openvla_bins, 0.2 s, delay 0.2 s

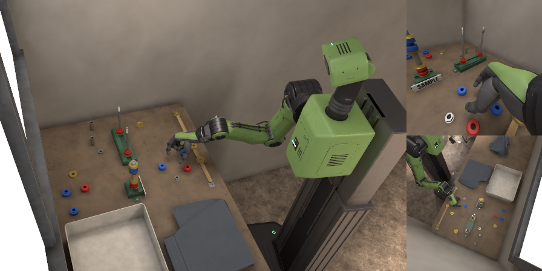R -112 82 1622, -41 83 37, -79 -53 32, 29, tips 15 16 124, 15 77 125, 6 44 74, -10 40 66. Base. Camera 2109, 11 -68 -73

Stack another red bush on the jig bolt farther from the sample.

139 134 132 129 128 125 78 128 128 128 128 128 128 128 128 128 128 128 128 128 128 128
